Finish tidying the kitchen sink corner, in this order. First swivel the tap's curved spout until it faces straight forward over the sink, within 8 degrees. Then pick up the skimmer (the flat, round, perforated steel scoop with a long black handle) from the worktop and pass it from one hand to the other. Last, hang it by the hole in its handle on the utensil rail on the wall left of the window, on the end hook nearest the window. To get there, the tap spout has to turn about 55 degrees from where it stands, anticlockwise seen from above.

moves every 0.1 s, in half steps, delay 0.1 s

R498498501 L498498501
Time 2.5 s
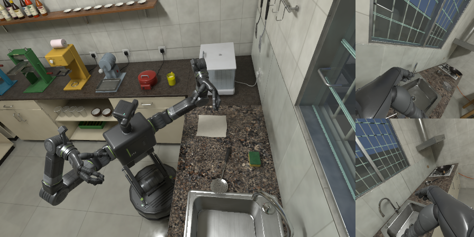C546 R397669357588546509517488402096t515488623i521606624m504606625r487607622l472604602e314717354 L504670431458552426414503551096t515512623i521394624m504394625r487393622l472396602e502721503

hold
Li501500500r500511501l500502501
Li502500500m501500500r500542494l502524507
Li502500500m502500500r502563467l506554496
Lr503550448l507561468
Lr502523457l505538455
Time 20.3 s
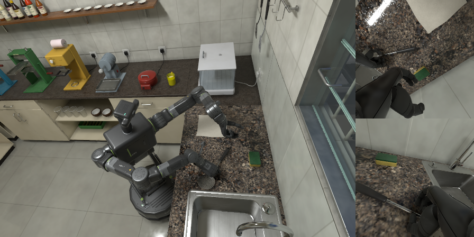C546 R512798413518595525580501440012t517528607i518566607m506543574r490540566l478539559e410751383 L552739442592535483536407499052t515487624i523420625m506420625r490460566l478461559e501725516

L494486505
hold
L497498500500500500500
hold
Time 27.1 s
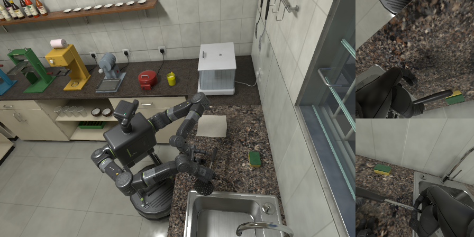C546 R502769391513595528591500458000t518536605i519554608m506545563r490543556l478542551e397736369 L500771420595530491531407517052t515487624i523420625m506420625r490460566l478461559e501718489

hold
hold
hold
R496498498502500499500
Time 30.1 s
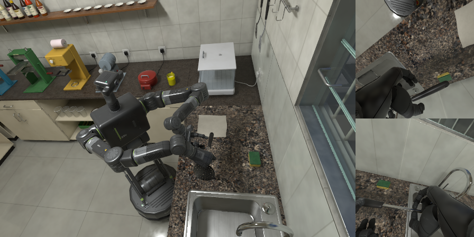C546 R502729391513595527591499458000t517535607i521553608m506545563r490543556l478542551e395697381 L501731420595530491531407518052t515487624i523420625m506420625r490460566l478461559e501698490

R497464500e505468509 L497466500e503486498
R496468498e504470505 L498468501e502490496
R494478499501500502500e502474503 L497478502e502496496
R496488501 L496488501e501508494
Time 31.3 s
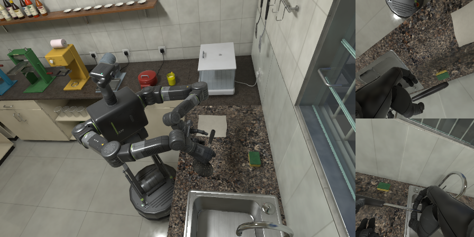C546 R502721391513595528591500458000t518535607i520553608m506545563r490543556l478542551e395688382 L501723420595531493531407517047t515484625i523422625m506422625r490460566l478461559e501695487

L508496478513480500500t500496500i500505500m500505500e485468458
L520500487510484500500t500496500i500505500m500505500e491470482
L528504496t500496500i500505500m500505500e496476501
L521504504t500496500i500505500m500505500e500490510
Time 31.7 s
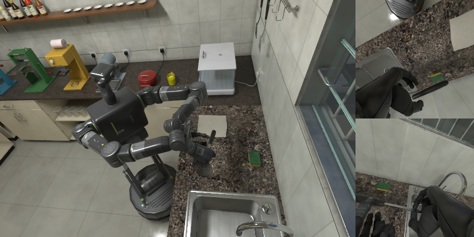C546 R502721390513595528591500458000t518535606i520553608m506545563r490543556l478542551e395688382 L504723416595531508530405513036t515479625i523429625m506428625r490460566l478461559e499688480

Lt500495500i500505500m500505500e501496507
L497496500500500500500t500495500i500505500m500505500
Lt500495500i500505500m500505500
Lt500495500i500505500m500505500
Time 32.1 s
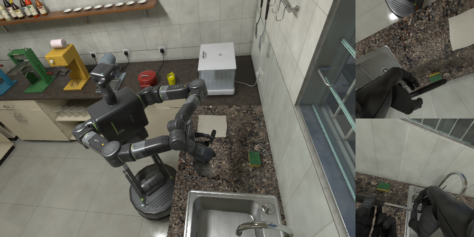C546 R502721391513595528591500458000t518535606i520553608m506545563r490543556l478542551e395688382 L507724417595531509530405513024t515474625i523435626m506435625r490460566l478461559e499686481

Lt500495500i500505500m500505500
Lt500495500i500506500m500505500
Lt500495500i500506500m500505500
Lt500495500i500506500m500505500
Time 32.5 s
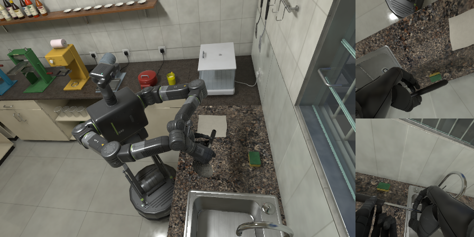C546 R502721391513595528591500458000t518535606i520553608m506545563r490543556l478542551e395688382 L507724416595531509530405512012t515468625i523441626m506441625r490460566l478461559e499686481

Lt500499500i500506500m501500500
Lt500495499i500502499m500502499r500500499
Lt500491497i499503498m500504497r500500497l501500498
Lt500493497i499501498m500504498
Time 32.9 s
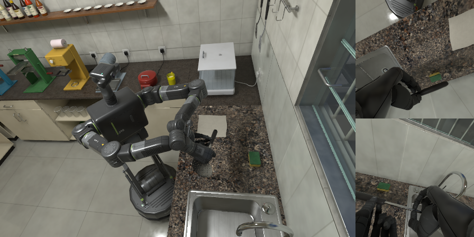C546 R502721391513595528591500458000t519535606i520553609m506545563r490543556l478542551e395688382 L507724417595531509530405512005t515465625i524448626m506442626r490460566l478461559e499686481

Lt500494498i500502499m500505498r500500497l501500497
Lr500500497
Lr500500497l500500498
Lr500500497l500500498
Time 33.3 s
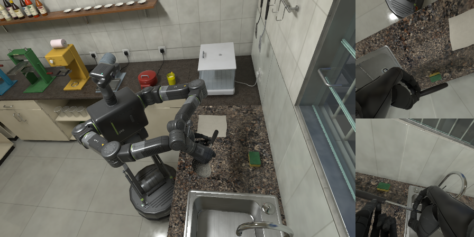C546 R502721391513595528591500458000t519536606i520553609m506545563r490543556l478542551e395688382 L507724417595531509530405512000t515460623i523449624m506446624r490460562l479461556e499686481

Lr500499498l500499498
hold
L496498501r500499499l500499499
Lr500499499
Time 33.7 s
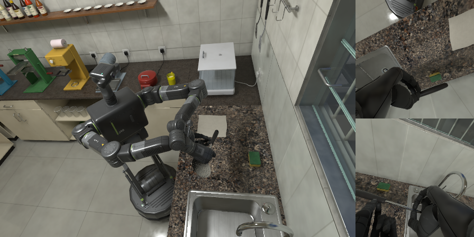C546 R502721391513595528591500458000t519536606i520553609m506545563r490543556l478542551e395688382 L507724417595531509530405512000t515459623i524449624m506447624r490460560l479460554e499686481

hold
Lm500501500
hold
Ll500500501
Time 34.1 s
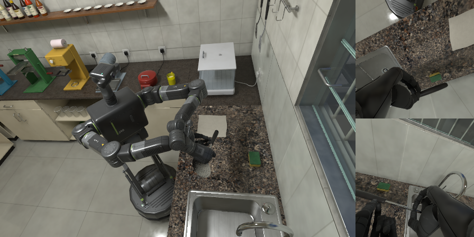C546 R502721391513595528591500458000t519536606i520553609m506545563r490543556l478542551e395688382 L507724417595531509530405512000t515459623i524449624m506447624r490459559l478459553e499686481

Lt500497499r500500501
Lt501496499m500502500
Lt501495498i499502499m500502499r500499499l500500499
Rt501510496i501488491 Lt501494498i499503499m500502499
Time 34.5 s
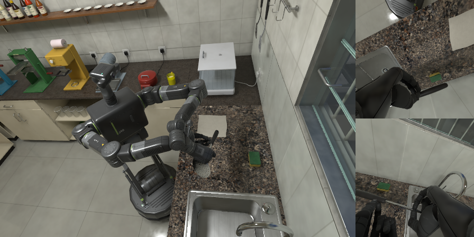C546 R502721391513595528591500458000t520536606i520554609m506545563r490543556l478542551e395688382 L507724417595531509530405512000t515459623i524449624m506447624r490459560l478459554e499686481

Lt501493498i499504499m499503499r499499498l500499498
Lt500503502i500499501m500500501r500502508l501502506
Lt500501502i500501501m500502501r500502508l501502507
Lt500499501
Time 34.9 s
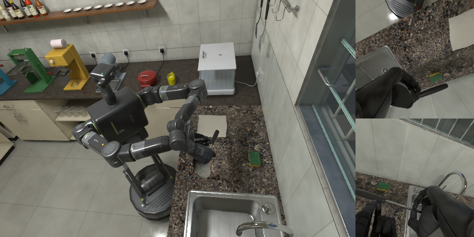C546 R502721391513595528591500458000t520536606i520554609m506545563r490543556l478542551e395688382 L507724417595531509530405512000t515458623i523449625m506448624r490459560l478460554e499686481

L494494502498504501500t500507500i500492500m500491500
L490490503497510500500t500513500i500490499m500485500e502490516
L487488503496516501500t500517500i500482500m500482500e500482520
L484486502496520501500e502478529
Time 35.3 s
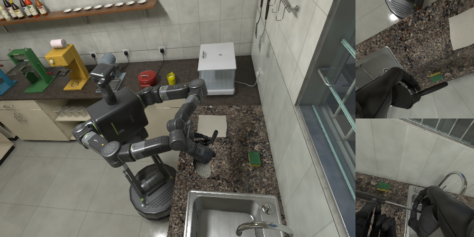C546 R502721391513595528591500458000t520536606i520554609m506545563r490543556l478542551e395688382 L506723417595531506530406513008t515465624i523443625m506441625r490460566l479461560e499685482

L486486505495524504500
L495488509496528508500
L501492512497530512500
L504494512497530515500
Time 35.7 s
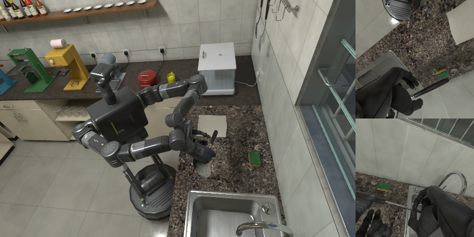C546 R502721391513595528591500458000t520536606i520554609m506545563r490543556l478542551e395688382 L504721417594534489535407510032t515477624i524430626m506429625r490460566l479461560e500683489

L505494509499526518500
Rt501509497i502488490 L506492505503520523500
L508492501507516525500
L512492499508512527500
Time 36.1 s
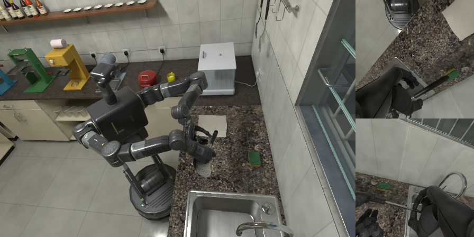C546 R502721391513595528591500458000t519536606i520554609m506545563r490543556l478542551e395688382 L505721418584546472548412503033t515477624i524430626m506429625r490460566l479461560e501685499

L510494497509510528500
L510494497510508525500
L510498497508508519500
L512504496505506514500
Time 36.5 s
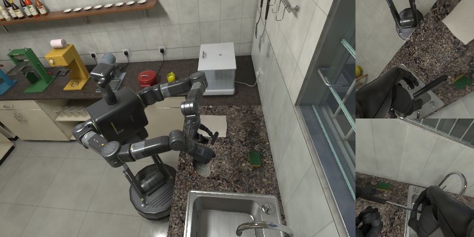C546 R502721391513595528591500458000t519536606i519553609m506545563r490543556l478542551e395688382 L508720417572563469564424494033t515477624i524430626m506429625r490460566l479461560e501686500

L512508496505502509500
L511510494502502506500
L508506497
L502502499501500502500
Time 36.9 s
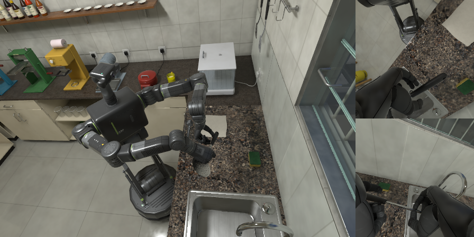C546 R502721391513595528591500458000t519536606i519553609m506545563r490543556l478542551e395688382 L511723416565569469570429489033t515477624i524430626m506429625r490460566l479461560e501687499

hold
hold
hold
L496498501t500494500i500506500m500505500
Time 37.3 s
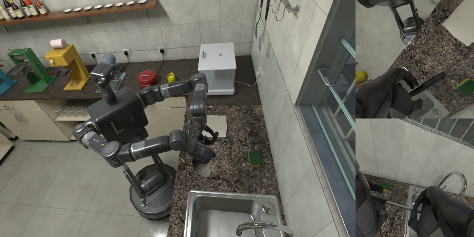C546 R502721391513595528591500458000t519536606i519553609m506545563r490543556l478542551e395688382 L511723416565570469571430489033t515477624i524430626m506429625r490460566l479461560e501687498

Rt500509496 L496500501
Li500506500m500505500
L496498501t500495500i500507500m500505500
Li500507500m500505500
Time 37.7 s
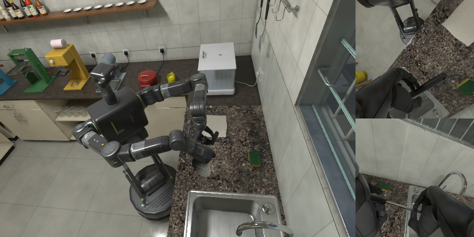C546 R502721391513595528591500458000t519536606i519553609m506545563r490543556l478542551e395688382 L511724416565570469571430489021t515471624i524436626m506435625r490460566l479461560e501687498

Lt500496500i500507499m500505500
Lt500496500i500507499m500505500
Lt500495500i500502500m500505500
Lt499500500m500505500
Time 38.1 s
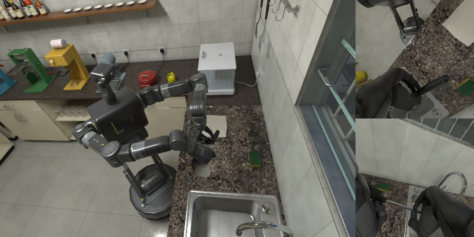C546 R502721391513595528591500458000t519536606i519553609m506545563r490543556l478542551e395688382 L511724416565570469571430489011t515468625i524443626m506441625r490460566l479461560e501687498

Lm500503500
Lt500491497i499506498m500503498r500500499l500500499
Lt502483495i498509497m499505497r500500497l500500498
Lt502479493i498510496m499507496l501500497
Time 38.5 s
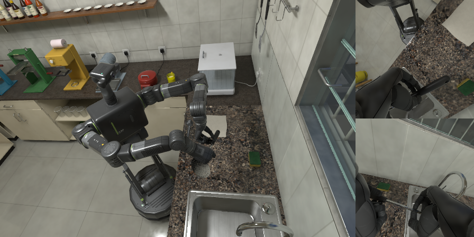C546 R502721391513595528591500458000t519536606i519553609m506545563r490543556l478542551e395688382 L511724416565570469571430489009t515467625i524443626m507443625r490460566l479461559e501687498

Lr500500497
Lt502482494r500500497l501499497
Li498510496r500500497
R496498501500500497500 L496498501499500498500r500500497l500500498
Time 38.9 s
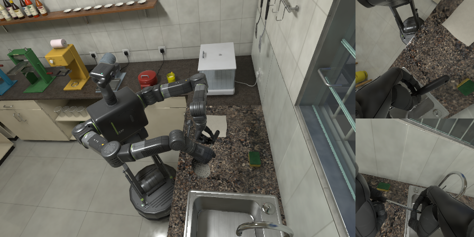C546 R502721391513595528591500458000t519536606i519553609m506545563r490543556l478542551e395688382 L511724416565570469571430489008t515466624i524444626m506443625r490460562l479461556e501687498

R496498501495498491500 L494498499495498491500r500500497l500500498
R494496499491494482500 L493500501492496481500
R494496499488492471500 L493502501488494471500r500499498l500499498
R493496501486492465500 L491504502486492465500
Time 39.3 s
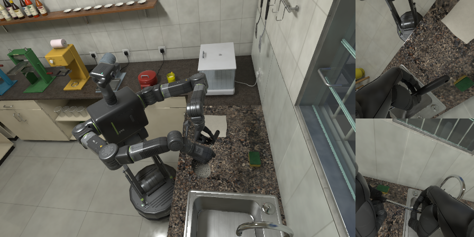C546 R503721391520595524591491460000t519536606i519553609m506545563r490543556l478542551e393688379 L511724416571563468564424493008t515466625i524444626m506443625r490460559l479460553e501688499

R494496502485490461500 L493504501485490464500
R494496502485490461500 L493504501483490462500r499499499l500499499
R496498501485490464500 L494506499483490462500e500500500
R497498502485490464500 L494506499483492465500
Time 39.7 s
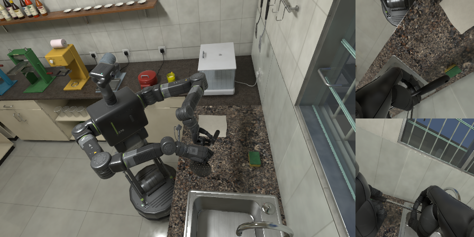C546 R503720390544588516587463469000t519536606i519553609m506545563r490543556l478542551e384691370 L511724416587538468542409506008t515466625i524444625m506443625r490459557l479459552e502689501

R497498502486490465500 L496504501485492468500r500499499l500499499
R494498502488492471500t499509497i503488490 L496502501488492471500
R496496501492496483500 L494500499494496482500
hold
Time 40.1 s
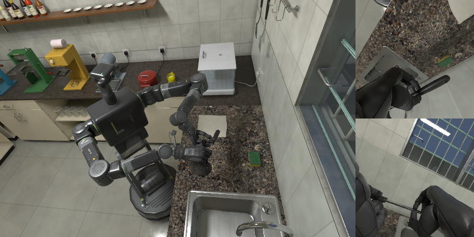C546 R503720390561578512579442478000t519536606i519553609m506545563r490543556l478542551e380699366 L511725416594515471521404517008t515466625i524444625m506443625r490458556l478458551e502689500

R497496502
hold
Rt500507497i502490492
Rt500502499i501496498
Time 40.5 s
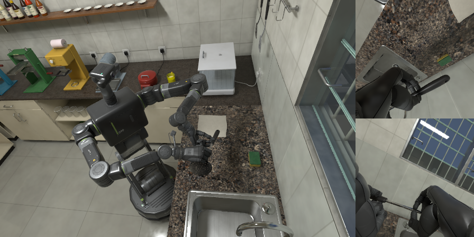C546 R504720391562578511578441478000t518536607i519553609m506545563r490543556l478542551e379701366 L510725416595514471520403517008t515466625i524444625m506443625r490458556l478458551e502690499

Rt500499500i499500500
Rt500499500i499501500
Rt500498500i499502500
Rt500497500i500503500
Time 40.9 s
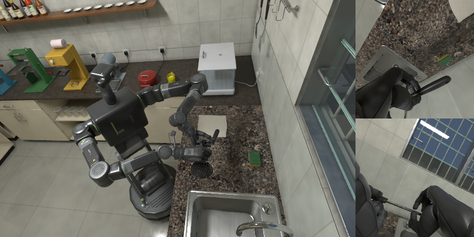C546 R504720391562578511578441478000t518534607i519554609m506545563r490543556l478542551e379701365 L510725416595514471520403517008t514466624i524444625m506443625r490458556l478458551e502690499

Rt500493500i499510499m500499505r500498503l500499504
Rt499490499i498515499m500498507r500499503l500499503 Lt505482494m500510496r500499499
Rt498488501i498515499m500498507r500498506l501498505
Rt499493501m500500506r500499503l500500503
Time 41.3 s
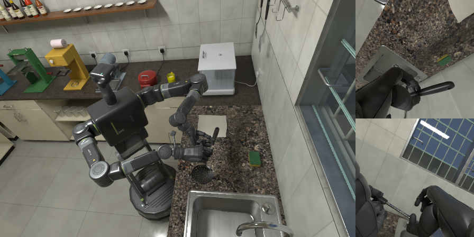C546 R504720391562578511578441478014t518526606i517566608m506543568r490542559l478540554e379701366 L510725416595514471520403517008t512466624i524445625m507441626r490457556l478458551e502690499

Rt500498500m500501504l500500503 Lt507482494i498507498m498511495
Rt500500499m500501503r500500502l500500503
Rl500500502
Rm500500501r500500502
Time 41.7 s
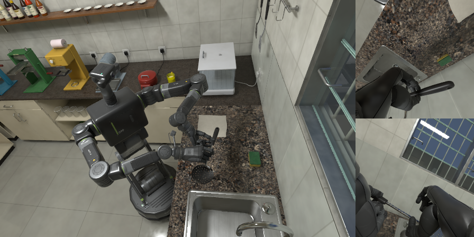C546 R504720390562578511578441478022t517521607i517573607m506543573r490541562l478540558e379701366 L510725416595514471520403517008t513466624i523445626m506441626r490457555l478458551e502689499

Rr500500502l501500501
Rr500500502
R494494499
R486476501r500499501l500499501
R472454504r500499501
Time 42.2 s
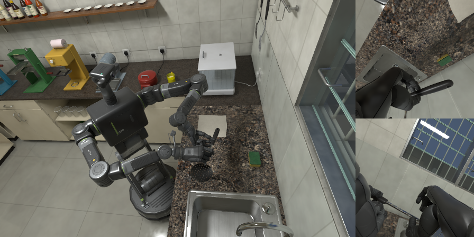C546 R503720390562578511578441478022t517521606i517573607m506543574r490541565l479540559e379701365 L510725416595514471520403517008t513466624i523445626m506442626r490457555l478458551e502689499

R462436504
R456430502503500500500 L498496504t507482494i499509497
R448432495510500500500 L514492522
R437440488517500502500 L532488541
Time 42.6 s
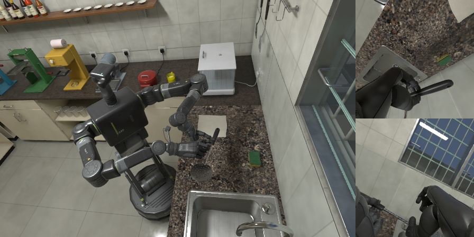C546 R497709391562578512578441478022t517521606i517573607m506543574r490540566l478539560e374694363 L511725416595514471520403517008t514466624i524445626m506442626r490457555l478458551e502690499

R430452478527500502500 L552478564
R426464474534500501500 L559468576499500498500
R424474468538500503500 L557450577501502494500
R424474468538500503500 L550436570501506492500
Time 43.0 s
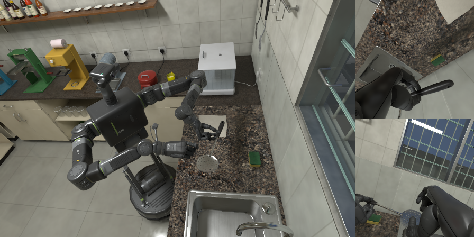C546 R484699387561575525578447468022t517521606i517573607m506543574r490540566l478539560e362689357 L520721428595514471520403517008t514466624i525445626m506442626r490457555l478458551e501692515

R423474463538502503500 L543418562503506490500
R423476466538502503500 L536410556504506489500
R424476468538500503500 L529404551505508486500
R424478468538500503500 L528402549505508486500
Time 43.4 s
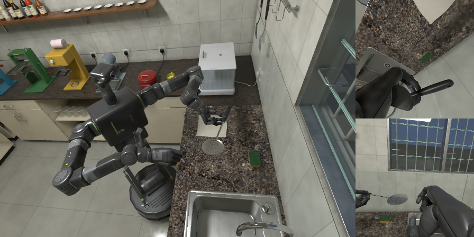C546 R469694381560567543579459454022t517521606i517573607m506543574r490540566l478539560e346691353 L530706441594509467514402514008t514466624i525445626m506442626r490457555l478458551e497694530

R425476469538500503500 L528402549505508486500t507481493i497509496m500511494e485492532
R424476468540500502500 L529402551503508488500
R425476469537500502500 L526404550503508488500
R424478468538500503500 L528402549505508486500
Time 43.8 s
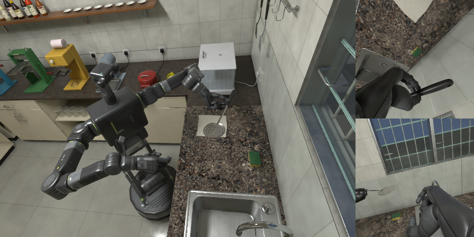C546 R454689374559554560579475445022t517521606i517573607m506543574r490540566l478539560e332695351 L536686451592501461506401510007t515466624i524445626m506442625r490457555l478458551e493693537

R424476470538500503500 L528400549503508485500
R427478471537502502500 L528400549503508485500
R438480475531502501500 L528402549505506486500
R454486480524500502500 L528402549505508486500
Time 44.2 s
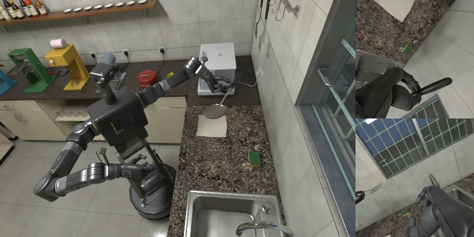C546 R440684368559538572579492439022t517521606i517573607m506543574r490540566l478539560e320700352 L542666461589494455497400507007t516466624i524444626m506443625r490457555l478458551e492692539

R474492490 L528402549503508488500
L528402549503508488500
L530402548505508486500e497466490
Re499494498 L530402548503508485500
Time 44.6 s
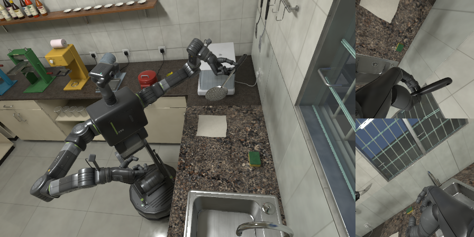C546 R434681366558531575579500439022t517521606i517573607m506543574r490540566l478539560e315701352 L548646471586488450489401504007t516466624i524444626m506443625r490457555l478458551e493687537

L528400549503508485500
L528402549505506486500
R496500498 L532410544503506488500
L539414538503506488500
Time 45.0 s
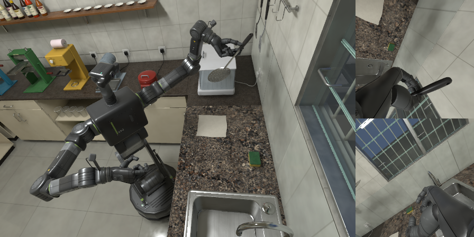C546 R434681366558531575579500439022t517521606i517573607m506543574r490540566l478539560e315701352 L555627481581482444480402502007t516466624i524444626m506443625r490457555l478458551e492678534

L550430529503506490500
L560446519501504492500
L565466508
L561478501500500497500
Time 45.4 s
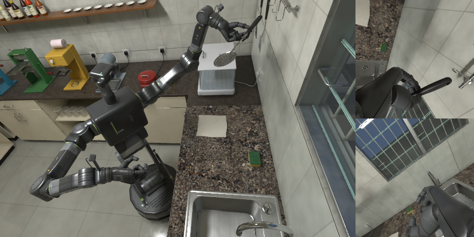C546 R434681366558531575579500439022t517521606i517573607m506543574r490540566l478539560e315701352 L565612488577478439474404501007t516466624i524444626m506443625r490457555l478458551e490667526

L556488497
L548492493
L528496494499498498500
Lt505482494m499509496
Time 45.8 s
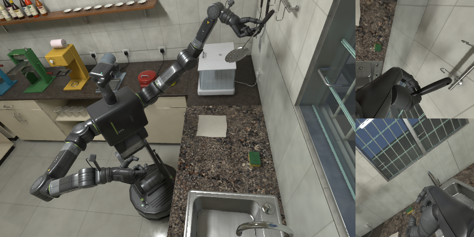C546 R434682366558531575579500439022t517521606i517573607m506543574r490540566l478539560e315701352 L578609488576478439472404501007t516466624i524444626m506443625r490457555l478458551e487657517

hold
L497498502
hold
hold
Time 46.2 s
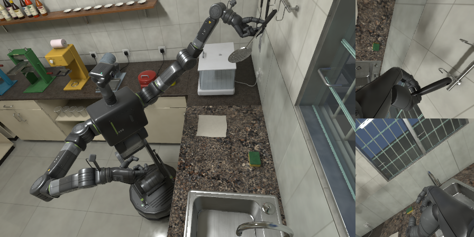C546 R434682366558531575579500439022t517521606i517573607m506543574r490540566l478539560e315701352 L579609488576477439472404501007t516466624i524444626m506443625r490457555l478458551e487657516

L500500497498498501500
L508504497496498501500
L510508497493498501500
L512508499493498501500
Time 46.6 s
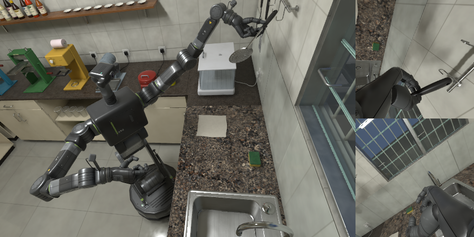C546 R434681366558531575579500439022t517521606i517573607m506543574r490540566l478539560e315701352 L580610487577477440472404502007t516466624i524444626m506443625r490457555l478458551e487657516

L507510499
L502510499497500500500
L499510498498500497500
L497510500
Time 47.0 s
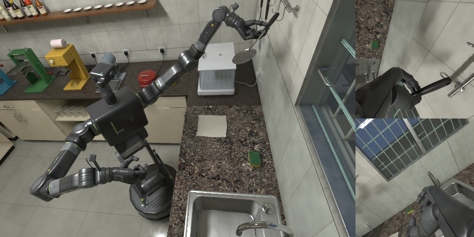C546 R434682366558531575579500439022t517521606i517573607m506543574r490540566l478539560e315701352 L583613487577475442472404505007t516466624i524444626m506443625r490457555l478458551e489660517

L498512501500500497500
L498514501500500497500
L498512501501502494500
L498510501503504490500
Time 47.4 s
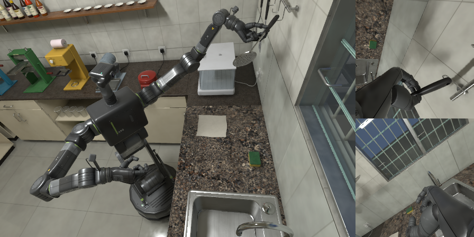C546 R434681366558531575579500439022t517521606i517573607m506543574r490540566l478539560e315701352 L584616487577473442470405505007t516466624i524444626m506443625r490457555l478458551e491665520

L499512506505506486500
L499514508505508484500
L501520512507510479500
L503522510510510477500t504482494i498509497
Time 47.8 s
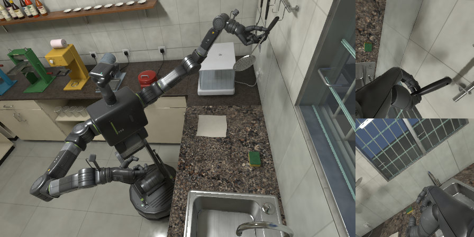C546 R434682366558531575579500439022t517521606i517573607m506543574r490540566l478539560e315701352 L584619488572468439462407503007t516466624i524444626m506443625r490457555l478458551e493672525

L509524511514510472500
L510522510514512469500
L513522513515512468500
L514522515517510467500
